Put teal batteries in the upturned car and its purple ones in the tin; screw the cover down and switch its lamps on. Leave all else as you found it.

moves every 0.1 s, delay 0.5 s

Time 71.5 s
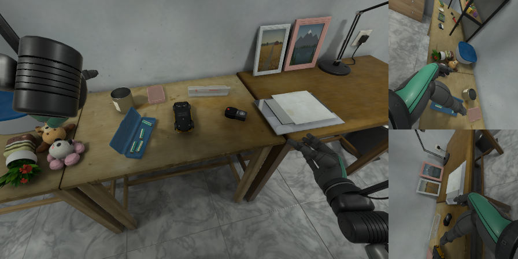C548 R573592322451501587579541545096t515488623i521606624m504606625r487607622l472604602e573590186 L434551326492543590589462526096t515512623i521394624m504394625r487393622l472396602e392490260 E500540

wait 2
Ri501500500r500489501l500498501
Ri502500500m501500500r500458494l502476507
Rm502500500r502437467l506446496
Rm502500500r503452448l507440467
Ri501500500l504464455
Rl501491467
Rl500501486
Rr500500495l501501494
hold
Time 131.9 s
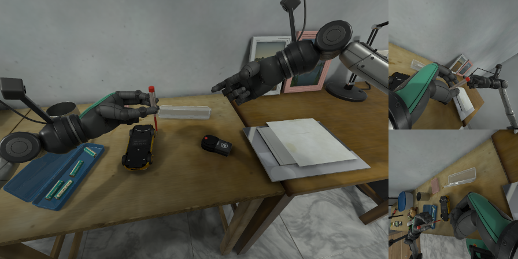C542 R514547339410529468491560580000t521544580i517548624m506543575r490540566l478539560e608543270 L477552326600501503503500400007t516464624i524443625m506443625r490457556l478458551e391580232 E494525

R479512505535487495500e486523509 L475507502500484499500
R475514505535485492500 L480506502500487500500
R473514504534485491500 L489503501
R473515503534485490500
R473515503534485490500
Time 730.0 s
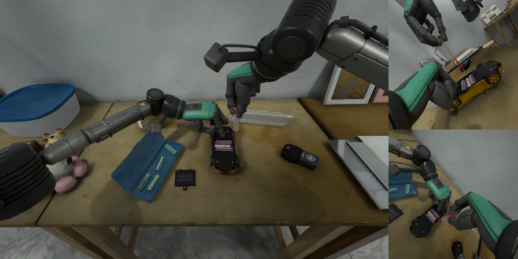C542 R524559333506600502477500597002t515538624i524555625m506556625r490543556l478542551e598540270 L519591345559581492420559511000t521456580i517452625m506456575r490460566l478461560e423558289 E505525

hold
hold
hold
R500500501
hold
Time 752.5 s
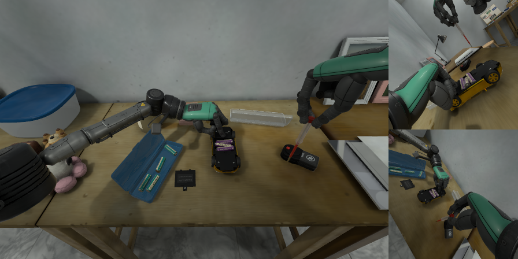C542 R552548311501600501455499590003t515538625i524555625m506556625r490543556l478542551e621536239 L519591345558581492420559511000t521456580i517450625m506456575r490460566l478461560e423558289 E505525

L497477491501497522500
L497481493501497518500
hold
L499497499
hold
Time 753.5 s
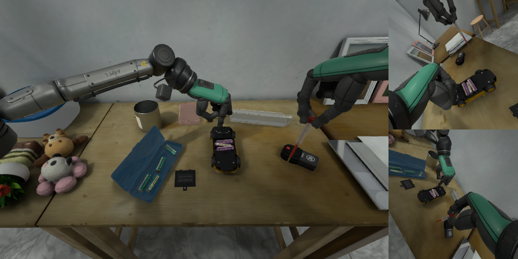C542 R552548311501600501455499590003t515538625i524555625m506556625r490543556l478542551e621536239 L516577341521598499402521506000t521456580i517452625m506456575r490460566l478461560e419534292 E505525

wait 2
Lt500500502i500497501
Lt499502518i498483504
Lt497519538i497463503
Lt495542539i498457500
Lt496551523i500461496l501500500
Li501475495
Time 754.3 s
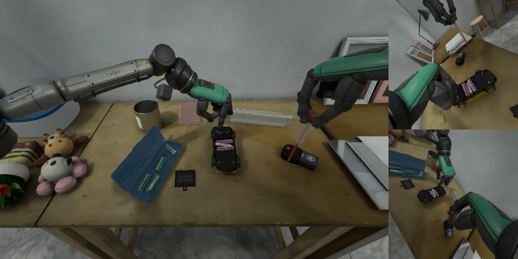C542 R552548311501600501456499590003t515538625i524555625m506556625r490543556l478542551e621536239 L516577341521598499402521506000t521456580i517452625m506456575r490460566l478461560e419534292 E505525

Lt499516498
Lt500506498
hold
hold
hold
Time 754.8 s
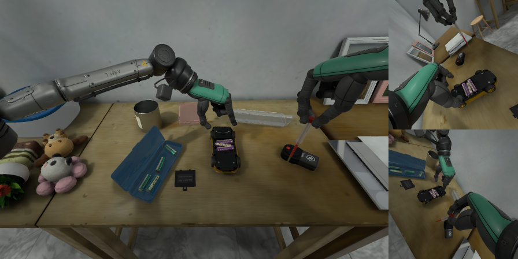C542 R552548311501600501456499590003t515538625i524555625m506556625r490543556l478542551e621536239 L516577341521598499402521506047t516494625i515407627m506456575r490460566l478461560e419534292 E505525

hold
hold
hold
hold
hold
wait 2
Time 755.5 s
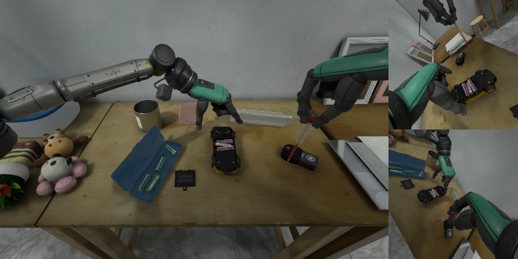C542 R552548311501600501456499590003t515538625i524555625m506556625r490543556l478542551e621536239 L516577341521598499402521506070t515512623i516396624m506456575r490460566l479461560e419534292 E505525

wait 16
L503503498501500505500t500492502i500503501
L505507496501500509500t500489502i500508501
L508509494501500512500i500512501
L507509495500499512500i499506500
L507508495500499512500t499497500i499503500
L507509495501500512500t500497500i500502500
L508509495501500512500t500497500
L508510495501500511500t500500499i500499500
L507509495501499511500t500495500i500505500m500500498r500500499l500500499
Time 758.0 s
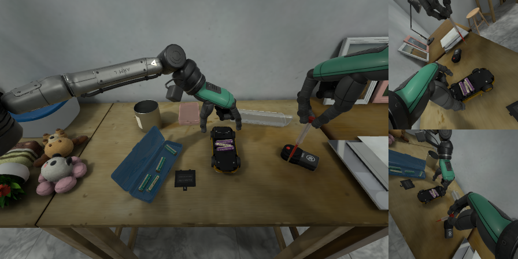C542 R552548311501600501456499590003t515538625i524555625m506556625r490543556l478542551e621536239 L518580339509600500401509506054t516502625i516407626m506456575r490460566l479461560e422532293 E505525

L506509495501499511500t500501500i500499500m500500499r500499500
L504505497t500494500i500504500r500500499
L502502499500500503500t499500500i500498500m500500501r500500501
hold
Lt500502500l500500501
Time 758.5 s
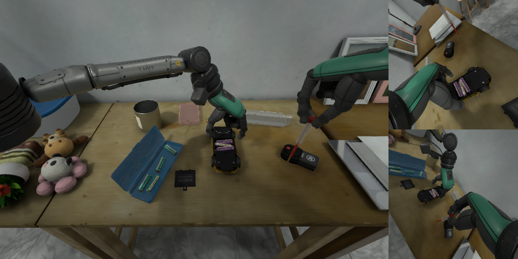C542 R552548311501600501456499590003t515538625i524555625m506556625r490543556l478542551e621536239 L520585337489599501401489506051t515498624i515409626m506456574r490460566l479461560e431527295 E505525

hold
hold
L500505499
L500510499
L499514500
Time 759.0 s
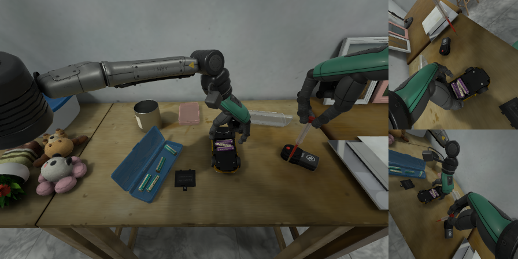C542 R552548311501600501455499590003t515538625i524555625m506556625r490543556l478542551e621536239 L521587336480598501402480505048t515496625i515410626m506456574r490460566l478461560e437525295 E505525

L500513500
L500508500
hold
Rt503512496m500497499
hold
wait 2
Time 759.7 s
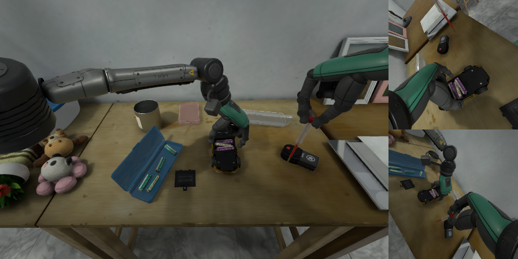C542 R552548311501600501456499590003t515538625i524555625m506556625r490543556l478542551e621536239 L521591336480598501402480505048t515496625i515410626m506456574r490460567l478461560e437527295 E505525

Rt502510497i498494497
Rt502508498i498495498 L499500500
hold
Ri499494498m500497499
Rt501508497
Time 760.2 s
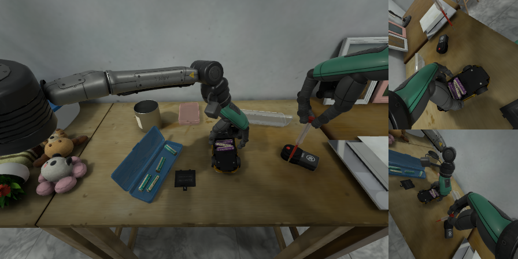C542 R552548311501600501456499590003t515538624i524555625m506557625r490543556l478542551e621536239 L522592336480598501402480505048t515496625i515410626m506456574r490460567l478461560e437528295 E505525

hold
hold
Lt500495500i500503500
Lt500490500i500508500
Lt500489500i500509500
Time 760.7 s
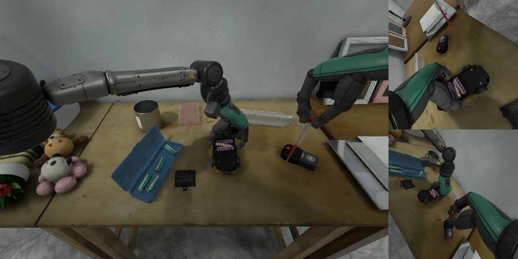C542 R552548311501600501456499590003t515538625i524556625m506556625r490543556l478542551e621536239 L521592336480598501402480505048t515496625i515410626m506456574r490460567l478461560e437528295 E505525

Lt500491500i500509500
Lt500500499i500499500r500500499l501500499
Lt500496500i500504500m500500498r500500498l501500498
Lt501494500i501506500m500500497r500500497l501500497
Lm500500497r500500497
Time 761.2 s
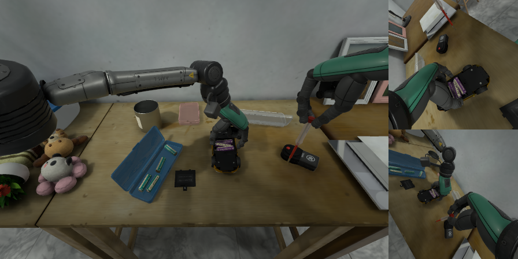C542 R552548311501600501456499590003t515538624i524556625m506556625r490543556l478542551e621536239 L521592336480598501402480505039t515490625i515415626m506456574r490460567l478461560e437528295 E505525

Lt501492499i501508499m500500497r500500497l501500497
Lt500492499m500500497r500500497
Lt500492499i500509499m500500497r500500497l500500498
Lt500491499m500500497r500500497l500500498
Lm500500497r500500497l500500498
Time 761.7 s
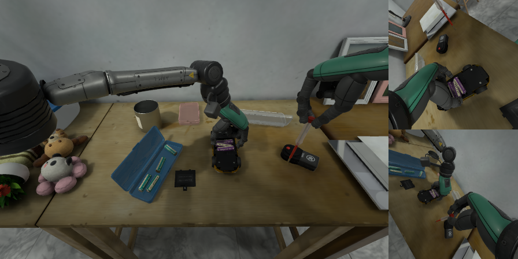C542 R552548311501600501455499590003t515538624i524556625m506556625r490543556l478542551e621536239 L521592336480598501402480505037t515488625i515417626m506456572r490460564l479461558e437528296 E505525

hold
Lt500492500m500500497r499499498l500499498
hold
hold
L501498500500500505500m500499499r500499499l500499499
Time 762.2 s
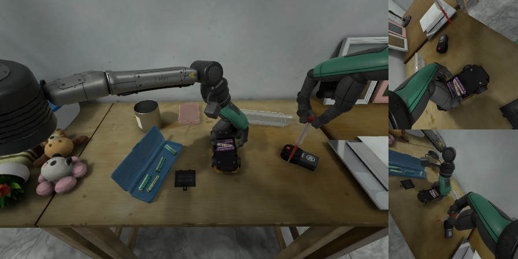C542 R552548311501600501456499590003t515538624i524556625m506556625r490543556l478542551e621536239 L521592336480598501402480505034t515486624i515418625m506456567r491460559l479461554e437528295 E505525

L503497500500500509500
Rt500507498m500497498 L504496499500500512500
L504495499501500511500r500498499l500499500
L502496499501500507500
Li501509499
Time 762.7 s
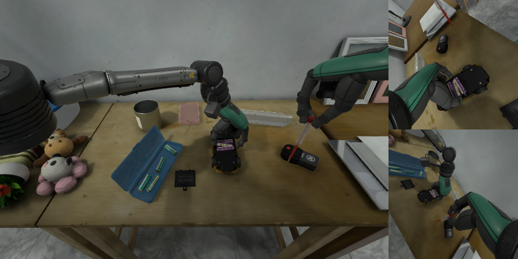C542 R552548311501600501456499590003t515538624i524556625m506556625r490543556l478542551e621536239 L521592336480598501402480505034t515486625i515418625m506456564r490459557l479460552e437528296 E505525

Rt501509498
hold
Rt501509497 Lt501492499
Rm500496499
Rt501509497i498494498 Lt500496500i500504500
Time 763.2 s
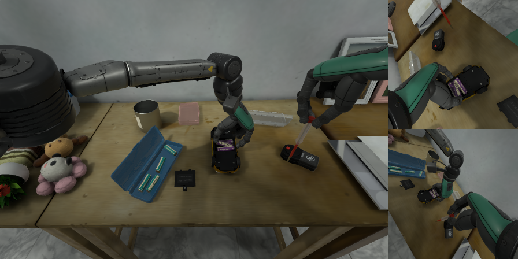C542 R552548311501600501456499590003t515538624i524556625m506556625r490543556l478542551e621536239 L522590336465593502407465504034t515486625i515418625m506455563r490457556l478458551e446524295 E505525

Lt500499500i500501500
Rm500496498 Lt500501500i500499500
Rt501510497i499493498 Lt500501500i500499500
Lt500501500i500499500
Lt500501500i500498500
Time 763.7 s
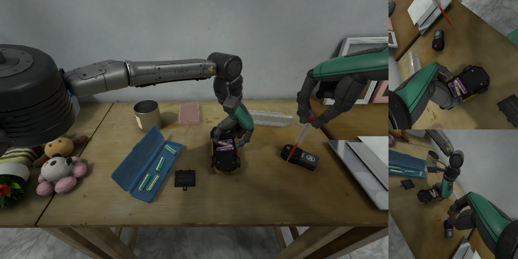C542 R552548311501600501455499590003t515538624i524556625m506556625r490543556l478542551e621536239 L522590336465594502407465504034t515486625i515419625m506455563r490457556l478458551e446524295 E505525

Lt500505500i500495500m500501504r500501502l500501501
Rt501511496i498493497 Lt500505500i500496500m500500506r500502506l500501503
Lt500503500i500498500m500500506r500501505l500501503
Lm500500506r500501503l501502505
Lm500501505r500500502l501501503
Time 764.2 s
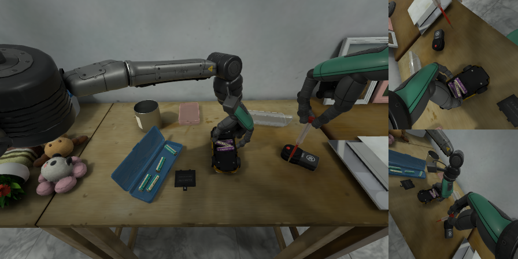C542 R552548311501600501456499590003t515538625i524556626m506556625r490543556l478542551e621536239 L522590336465594502407465504039t515490625i515416625m506455563r490457556l478458551e446524295 E505525

Lr500500502l500500503
Lr500500502l500500502
Lm500500501r500500502
Lr500500502l501500501
Lr500500502l501500501
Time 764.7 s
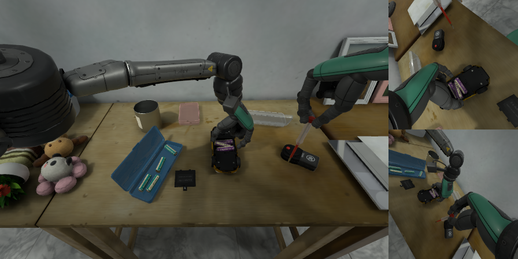C542 R552548311501600501456499590003t514538624i523556625m506556625r490543556l478542551e621536239 L522590336465594502407465504045t515494625i515412625m506456572r490459561l478461556e446524295 E505525

hold
Lr500501501
hold
L500499500t500503500i500497500
L500493500
L500486499500500499500
L497485498500500493500
L494490496499500486500
L492497495499500480500
L491501495499500477500
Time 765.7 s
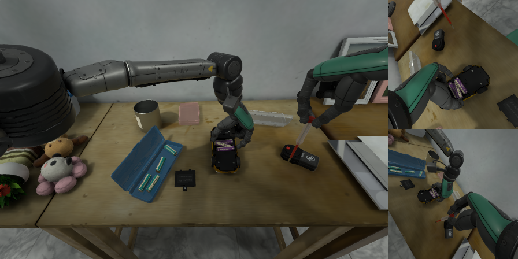C542 R552548311501600501455499590003t514538624i523556625m506556625r490543556l478542551e621536239 L522590336465594502407465504046t515495625i515411625m506456574r490460566l479461559e446524295 E505525

L491503495499500476500
L491504495498500476500
L493507496499500480500
L494510497499500486500
L497512498499500492500
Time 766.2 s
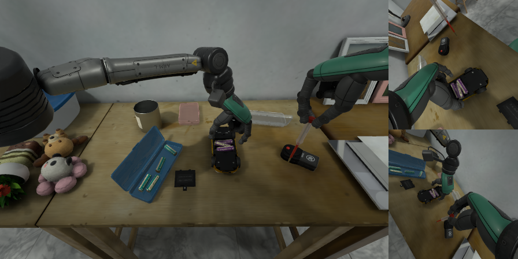C542 R552548311501600501455499590003t514538624i523556625m506556625r490543556l478542551e621536239 L521586335481598502402481505049t515497625i515409625m506456574r490460566l479461559e435525295 E505525

L499513499
L500510500
hold
hold
hold
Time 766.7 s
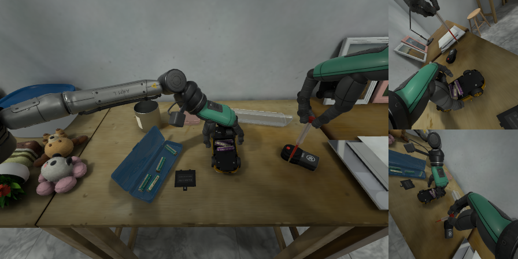C542 R552548311501600501455499590003t514538624i523556625m506556625r490543556l478542551e621536239 L519588333516599499401516505049t515497625i515409625m506456574r490460566l479461559e417537291 E505525

Lt500497500i500506500
Lt500491500i500511500
Lt500490500i500512500
Lt500490500i500501500
Lt500501500i500502500
Lt501497500i501507500m500500498r500499498l500500499
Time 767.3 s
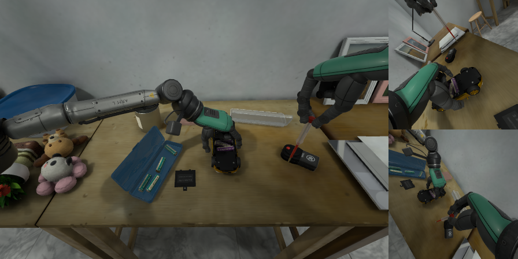C542 R552548311501600501456499590003t514538624i523556625m506556625r490543556l478542551e621536239 L519592332519598499402519505049t515497625i515409625m506456574r490460566l479461559e416540291 E505525

Lt501496500i501511500m500500497r500500497l500500497
Lt501494500m500500497r500500497
Lt500492499i500509499m500500497r500500497l501500497
Lt500491499m500500497r500500497
Lt500491499i501509499m500500497r500500497l501499498
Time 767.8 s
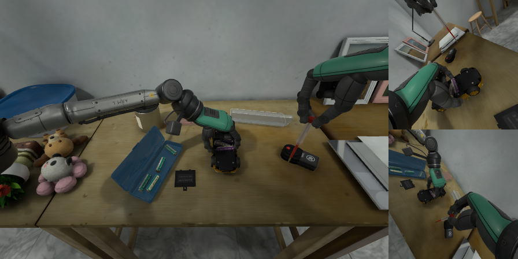C542 R552548311501600501455499590003t514538624i523556625m506556625r490543556l478542551e621536239 L519592332519598499402519505038t515490625i515416625m506456574r490460566l479461559e417540291 E505525

Lm500500497r500500497l500500498
Lm500500497l500500498
Lm500500497r500499497l500500498
hold
Lm500499498l500499499
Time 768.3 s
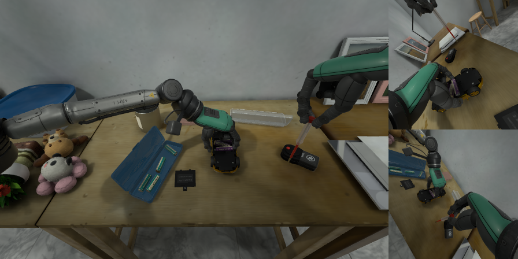C542 R552548311501600501455499590003t514538624i523556625m506556625r490543556l478542551e621536239 L519592332519598499402519505037t515490624i515420625m506456569r490460561l479461555e416540291 E505525

Lm500499498r499499499
hold
Lr499499499l500499499
hold
L499498500500500496500
L497497500500500492500
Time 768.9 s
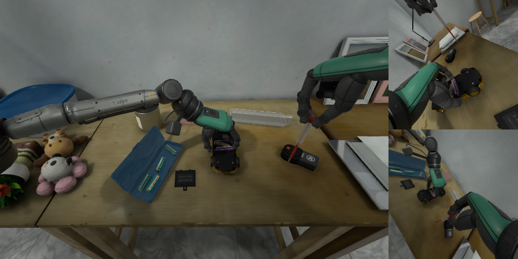C542 R552548311501600501456499590003t514538624i523556625m506556625r490543556l478542551e621536239 L519592332519598499402519505037t515490624i515420625m506455564r490459557l479459552e416540291 E505525

L496496500500500489500
L497496500500500488500r500499500
L498497500500500492500t501492500
hold
L500499500
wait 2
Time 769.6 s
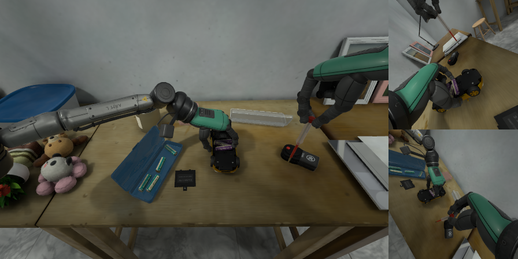C542 R552548311501600501455499590003t514538624i523556625m506556625r490543556l478542551e621536239 L518591332530595498405530505036t515489624i515421625m506455563r490458556l478458551e413543289 E505525

hold
Lt500495500i500504500
Lt500499500i500501500
Lt500501500i500499500
Lt500501500
Lt500502500i500499500
Lt500502500i500499500
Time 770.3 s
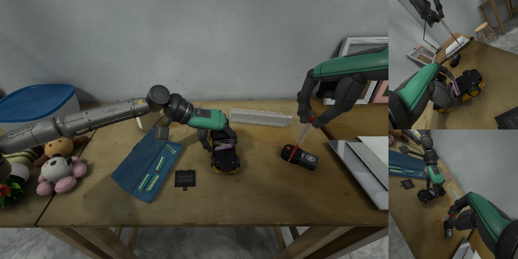C542 R552548311501600501456499590003t514538624i523556625m506556625r490543556l478542551e621536239 L518590332535594498406535504036t515489625i515421625m506455563r490457556l478458551e412546288 E505525

Lt500505500i500495500m500501503r500501502l500501502
Lt500503500i500494500m500501507r500501504l500501503
Lt500501500i500496500m500502507l500500504
Li500499500m500500506r500501506l500501504
Lm500500504r500501505
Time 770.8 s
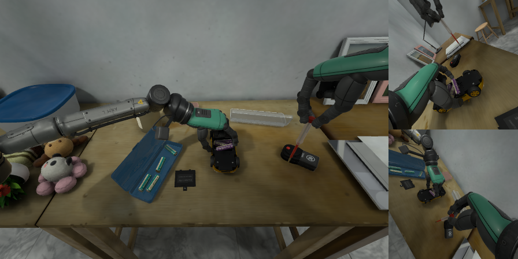C542 R552548311501600501455499590003t514538624i523556625m506556625r490543556l478542551e621536239 L518590332535594498406535504040t515492625i515417625m506455563r490457556l478458551e412546288 E505525

Lm500499503r500501505l500500502
Lr500500502l501500502
Lr500500501
Lm500500501
Ll500500501
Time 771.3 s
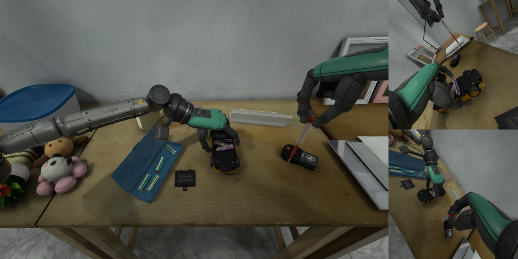C542 R552548311501600501456499590003t514538624i523556625m506556625r490543556l478542551e621536239 L518590332535594498406535504045t515495625i515412625m506457572r490459562l478460556e412546288 E505525

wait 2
L500492499t500497500i500504500l501501501
L499484499500499501500
L495476501500496505500t500501500i500501500
L490474502500493510500t500496500i500505500m500500499r500500499l500500499
L486471503500490514500t500499500i500501500m501500500r500500501l500499500
L484472503499489515500i500503500m500500499r500500501l500499500
L489481502499492511500t500500499i500498500m500500501l500500501
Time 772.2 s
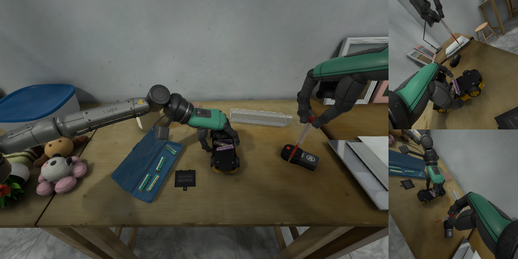C542 R552548311501600501455499590003t514538624i523556625m506556625r490543556l478542551e621536239 L518590332535594498406535504044t515494625i515413625m506456574r490460566l479460559e412546288 E505525

L495492501
hold
hold
Lt500500501
L501499499m500500499
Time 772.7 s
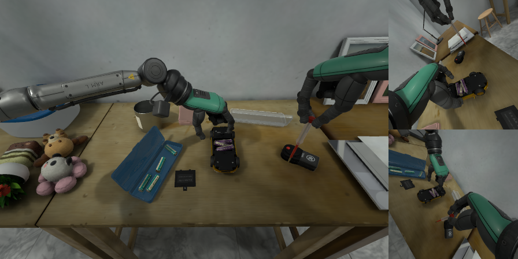C542 R552548311501600501455499590003t514538624i523556625m506556625r490543556l478542551e621536239 L512577334518598502402518492039t515491625i515417625m507456574r490460566l479460559e409531288 E505525

L505497498500500498500
L511493496501501494500e500499500
L519488494501502489500e500499500
L526483492501502485500e502499501
L532478491501501482500e504500502
